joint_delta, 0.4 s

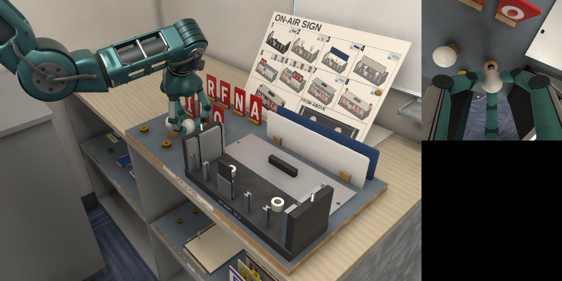R joints -8 20 76 39 -95 90, 489 126 99, 5 -1 -100, 19 -98 2, 29, tips 0 -22 152, 20 11 151, -20 11 151. Torso joints 830. Base. Camera 313 -598 555, 25 78 -57, 94 -34 -6

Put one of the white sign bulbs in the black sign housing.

R546389747539485469485t500510495i487493494m512493494 B500500500
